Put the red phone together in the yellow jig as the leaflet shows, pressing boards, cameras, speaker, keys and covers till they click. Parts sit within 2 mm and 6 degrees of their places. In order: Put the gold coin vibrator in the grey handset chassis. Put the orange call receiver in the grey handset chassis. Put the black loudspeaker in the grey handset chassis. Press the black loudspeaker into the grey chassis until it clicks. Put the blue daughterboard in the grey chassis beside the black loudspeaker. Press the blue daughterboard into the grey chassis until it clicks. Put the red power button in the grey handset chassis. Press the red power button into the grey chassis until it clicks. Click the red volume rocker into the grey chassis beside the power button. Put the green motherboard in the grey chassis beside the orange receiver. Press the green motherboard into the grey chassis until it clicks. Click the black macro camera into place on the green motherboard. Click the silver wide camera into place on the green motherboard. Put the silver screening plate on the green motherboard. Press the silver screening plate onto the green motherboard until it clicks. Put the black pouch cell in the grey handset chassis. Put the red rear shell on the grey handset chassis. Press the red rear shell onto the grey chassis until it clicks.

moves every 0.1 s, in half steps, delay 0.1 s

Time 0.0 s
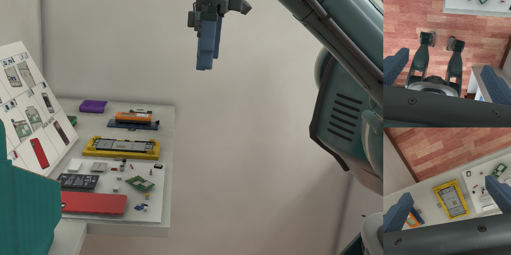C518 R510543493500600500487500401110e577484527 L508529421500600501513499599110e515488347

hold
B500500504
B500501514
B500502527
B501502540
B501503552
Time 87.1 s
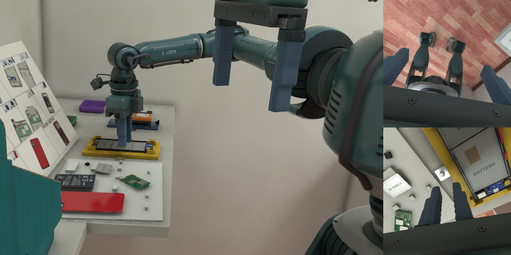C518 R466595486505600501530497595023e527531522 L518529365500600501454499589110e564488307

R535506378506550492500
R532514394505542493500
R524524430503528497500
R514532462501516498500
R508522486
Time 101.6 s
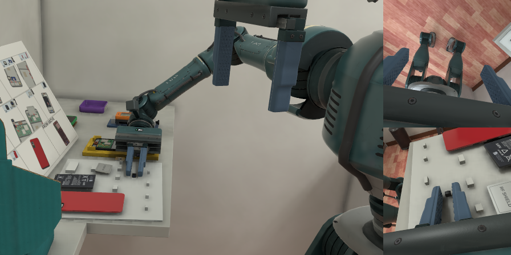C518 R475602462503547412400500496016e532532524 L517529365500600501454499589110e564488307

R501494498561500500500
R499498497567500501500e503486499
R498500499569500501500
R500500500569500501500
R498500499568500503500
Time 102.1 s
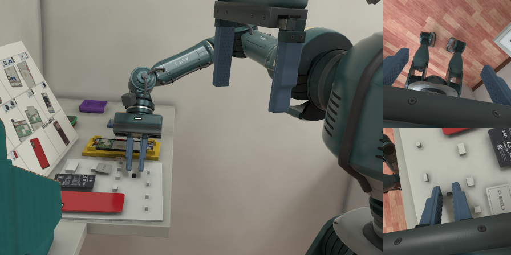C518 R475600461503585448400501496016e535528525 L518529365500600501455499589110e564488307

R498502499566500502500
R498504499560502502500
R496502500538502503500
R497500501
hold
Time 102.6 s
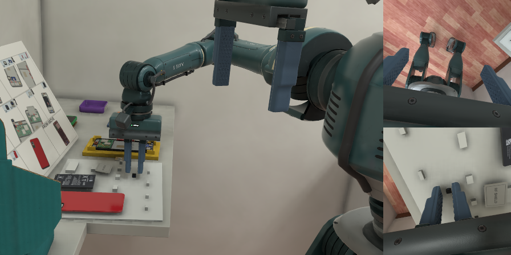C518 R475601461500600499400500496016e521535520 L517529364500600501455499589110e565488307

hold
R500512500
R500522500
R502522501
R502514501
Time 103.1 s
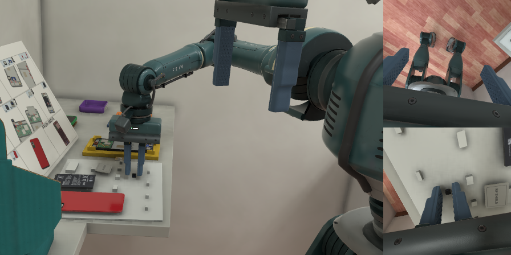C518 R475603461500600499400499496016e521535519 L518529365500600501454499589110e565488307

R500508500
hold
hold
hold
R500498500500500500492
hold
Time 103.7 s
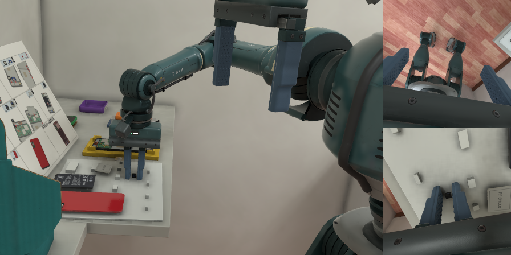C518 R475605461500600499400500496016e521535519 L518529365500600501454499589110e565488307

R500500500
hold
R500498500500500500497
R500496500
R500494500483500499500
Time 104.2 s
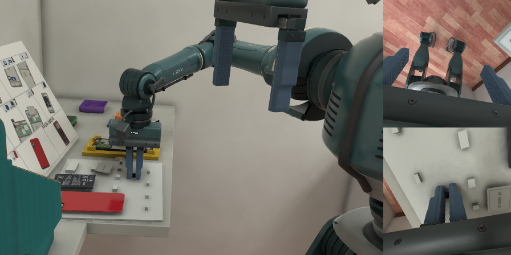C518 R475604461500600499400500496008e521535519 L518529365500600501454499589110e565488307

R502492501455500498500
R502492501434500496500
R499492502427500497500e556472522
R497494503428500500500e543492516
R497496503430500500500
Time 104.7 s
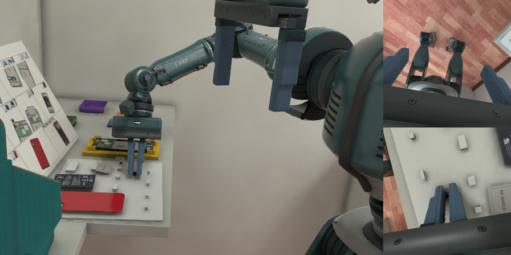C518 R475602461503588453400501496008e532528524 L518529365500600501455499589110e564488307

R498500504442500499500
R499500502454500500500
R499500497471500501500
R501504498487500501500
hold
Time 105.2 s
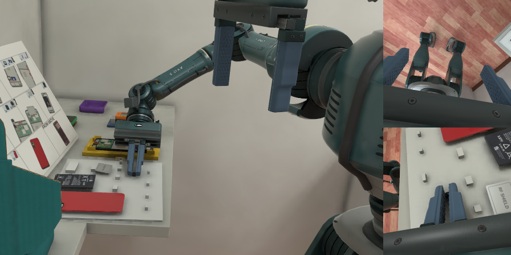C518 R474603462503561421400500496008e534530525 L518529365500600501454499589110e564488307

hold
R500502500501500498510
hold
hold
hold
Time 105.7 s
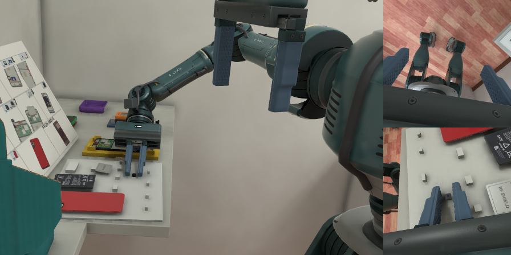C518 R474603462503561421400500496018e534530525 L518529365500600501454499589110e564488307

R502498501504498502500
R501492503514498502500
R499484506530500502500
R499488506549500502500
R500494504563500501500
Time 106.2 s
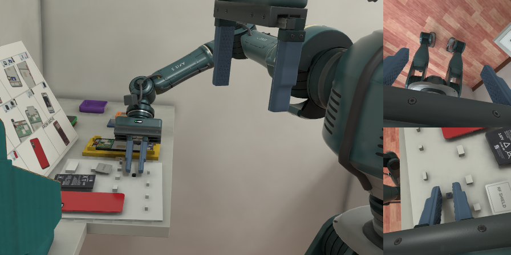C518 R475601463503573431400500496018e536529525 L518529365500600501455499589110e564488307

R500500504569500501500
R499500506571500502500
R497502507571502502500
R496502509564502504500
R497500507540502502500
